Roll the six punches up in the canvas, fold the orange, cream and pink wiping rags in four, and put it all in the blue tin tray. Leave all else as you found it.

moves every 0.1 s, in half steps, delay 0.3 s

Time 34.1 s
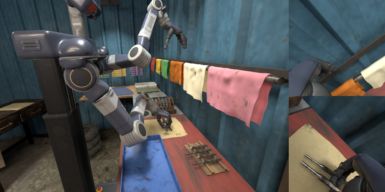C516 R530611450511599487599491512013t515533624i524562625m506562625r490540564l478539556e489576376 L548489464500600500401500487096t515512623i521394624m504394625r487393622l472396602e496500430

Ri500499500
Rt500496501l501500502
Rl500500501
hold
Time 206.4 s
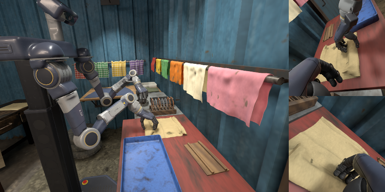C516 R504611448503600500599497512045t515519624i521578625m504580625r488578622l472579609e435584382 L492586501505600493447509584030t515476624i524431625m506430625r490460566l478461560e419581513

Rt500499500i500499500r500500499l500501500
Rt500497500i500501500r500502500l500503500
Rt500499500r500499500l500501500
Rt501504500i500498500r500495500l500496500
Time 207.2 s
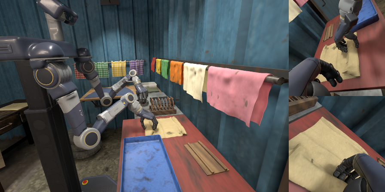C516 R504611448503600500599497512040t515520624i521575625m504576625r487573622l472574609e435584382 L492586501505600493447509584030t515476624i524431625m506430625r490460566l478461560e420581513

Ri500497500m500499501l500499500
Rt500504500r500497500
Rt501506499i500496500m500498500l500498500
Ri500495500r500497499
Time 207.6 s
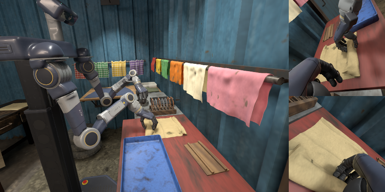C516 R504610449503600500599497512036t515523624i521574625m504574625r487572622l472573609e435584382 L492586501505600493447509584030t515476624i524431625m506430625r490460566l478461560e419581513

hold
Ri500495499m500498500r500497500l500499500
Ri500496499
Rt500504499i500497499r500498500
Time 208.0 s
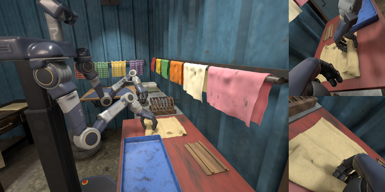C516 R504610449503600500599497512036t515523624i521573626m504573625r487570622l472571609e435584382 L492586501505600493447509584030t515476624i524431625m506430625r490460566l478461560e420581513

Rt500503500
Rt500502500i500498500
Rm500501500
Rt500502500i500499500
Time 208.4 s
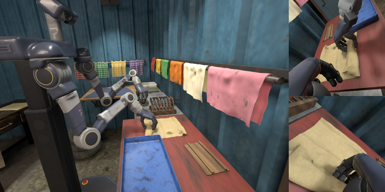C516 R504610449503600500599497512035t515523624i521572625m504572625r487569622l472570609e436584382 L492586501505600493447509584030t515476624i524431625m506430625r490460566l478461560e420581513

Rl501499500
Rt500502500
hold
Rm500499500
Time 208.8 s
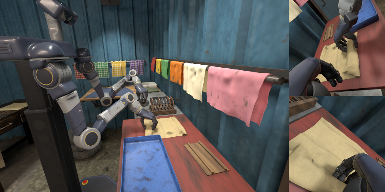C516 R504610449503600500599497512037t515521624i521573625m504573625r487568622l472570609e436584382 L492586501505600493447509584030t515476624i524431625m506430625r490460566l478461560e420581513

hold
hold
R498504498500500502500
R498502498499500504500
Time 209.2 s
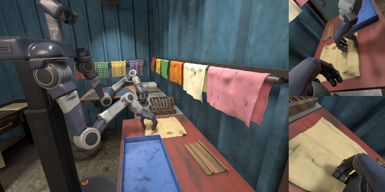C516 R504610449503600500599497512037t515521625i521573625m504573625r487568622l473569609e435584382 L492586501505600493447509584030t515476624i524431625m506430625r490460566l478461560e420581513

R500502498500500508500l500501500
R502502500499500514500t500501500i500499500r500504500l500505500
R502500498498500518500i500498500m500499500
R502498498498500520500t500502500i500499500r500504500
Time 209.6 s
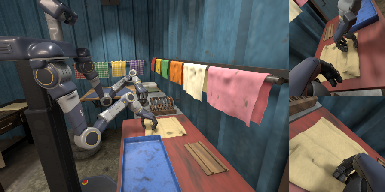C516 R504610448501600500599499512037t515521625i521573625m504573625r487568622l473569609e436584382 L492586501505600493447509584030t515476624i524431625m506430625r490460566l478461560e420581513

R504498499498500520500t500505499r500497500l500497500
R504496501498500520500t501509498i500496499m500498499
R504496501498500520500t501513497i500494499m500497499r500496500l500496500
R504496501498500520500
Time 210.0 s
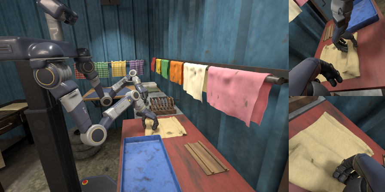C516 R505610448488599498599512512037t515521625i521573625m504572625r487572622l473574609e442581383 L492586501505600493447509584030t515476624i524431625m506430625r490460566l478461560e420581513

R502498500498500522500i500495499r500499500
R502498498498500522500r500498500l500499500
R502498498498500520500t500502500i500498500r500499500
R504498499498500520500t500497501i500500501m500500501r500501500l500501500
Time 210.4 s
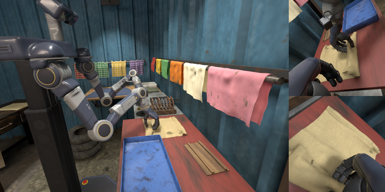C516 R506609449473596496595528512023t516531623i521569625m504570624r487568622l473569609e450577386 L492586501505600493447509584030t515476624i524431625m506430625r490460566l478461560e419581513

R504498501498500520500t499492502i500502501m500501501r500504500l500504500
R502498500498500520500t499491502
R504498499498500520500
R504498499498500520500i500501500
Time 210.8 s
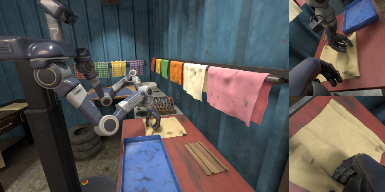C516 R506609449458590495590543511023t516531623i521568625m504570625r487567622l473569609e456573389 L492586501505600493447509584030t515476624i524431625m506430625r490460566l478461560e419581513

R504498499498500520500t500499500
R506496499498500520500
R506498501498500520500
R504498499496500518500
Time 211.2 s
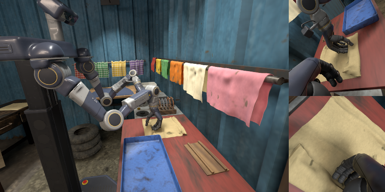C516 R507608449444583493582556510032t515523625i521570625m504571625r487570622l472573609e462569392 L492586501505600493447509584030t515476624i524431625m506430625r490460566l478461560e419581513

R500498498498500512500
R500500498499500506500
R500500498499500504500
hold
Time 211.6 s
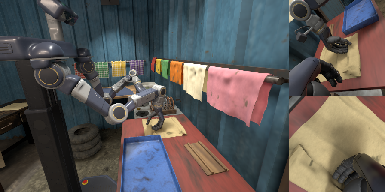C516 R508608449433573491573568509032t515523624i521570625m504570625r487570622l472573609e467563397 L492586501505600493447509584030t515476624i524431625m506430625r490460566l478461560e419581513

Rm500501501
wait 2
R500500498
R508498500m500502500r500501500l500501500
R514490501502500498500t500495500i500505500m500508500r500505500l500505500
R516480501501500494500t500499500i500502500m500506500r500502500l500501500
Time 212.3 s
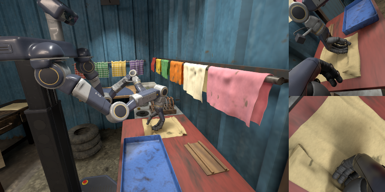C516 R508608449431572491571570508031t515523624i521570625m504569625r487570622l472573609e468561398 L492586501505600493447509584030t515476624i524431625m506430625r490460566l478461560e419581513

R511474498501500486500t500493500i500507500m500508500r500507500l500507500e503498486
R499474496503500476500t500499500i500501500m500501500r500502500l500501500e489516471
R489476494504500470500t500492500i500507500m500505500r500507500l500507500
R487478495504500468500t501499500i500501500m500499500r500501500l500502500
